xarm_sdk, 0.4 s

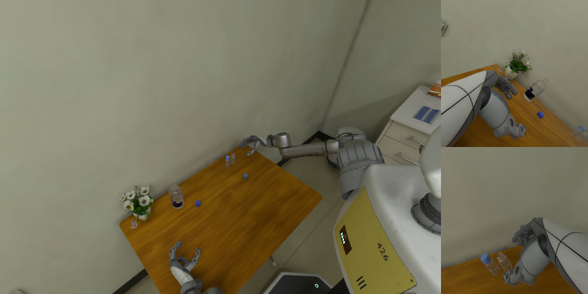R 363 -734 106, 74 34 -58, 42 -91 -1, 66, tips 12 11 134, 25 93 136, 6 93 135, -11 93 131. L 611 -151 73, -21 -95 -25, -98 22 0, 66, tips 12 -10 134, 26 -93 135, 6 -92 135, -11 -43 71. Camera 456 247 1017, 4 -74 -67, -100 -5 0
right.set_servo_cartesian([363.4, -733.8, 105.8, -179.4, -54.4, 24.1])
right.set_gripper_position(542)
right.move_thumb(12.1, 10.7, 133.7)
right.move_index(24.7, 92.9, 135.5)
right.move_middle(6.4, 93.2, 135.3)
right.move_ring(-11.2, 92.8, 131.3)
left.set_servo_cartesian([611.3, -151.5, 72.8, 179.9, -75.8, -102.7])
left.set_gripper_position(541)
left.move_thumb(11.9, -10.0, 134.3)
left.move_index(25.6, -92.6, 135.2)
left.move_middle(6.3, -91.9, 135.3)
left.move_ring(-10.7, -43.4, 71.2)

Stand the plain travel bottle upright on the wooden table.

right.set_servo_cartesian([364.7, -756.4, 91.7, -179.6, -54.0, 23.9])
right.set_gripper_position(540)
right.move_thumb(11.5, 10.7, 133.7)
right.move_index(24.7, 91.8, 135.5)
right.move_middle(6.4, 91.4, 135.3)
left.set_servo_cartesian([611.3, -151.3, 72.8, 180.0, -75.9, -102.8])
left.set_gripper_position(533)
left.move_thumb(12.0, -9.5, 133.4)
left.move_index(25.6, -91.5, 135.2)
left.move_middle(7.3, -91.5, 135.3)
left.move_ring(-10.8, -43.4, 71.1)
